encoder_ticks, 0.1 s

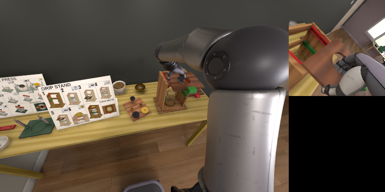R joints 151 3 2 86 -45 -66 110, 541 -267 356, 11 0 -99, 2 -100 0, 42, tips 13 9 104, 17 65 105, 4 64 105, -10 68 102. Torso joints 804. Base. Head -11 46. Camera 128 -19 698, 68 -14 -72, -20 -98 0
3765,2085,2069,3023,1531,1294,3303,42,13,9,104,17,65,105,4,64,105,-10,68,102,804,0,0,2048,1919,2569

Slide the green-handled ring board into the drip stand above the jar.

3762,2083,2069,3019,1531,1291,3303,27,15,50,91,17,42,99,4,50,101,-10,62,101,804,-36,-18,2048,1919,2569
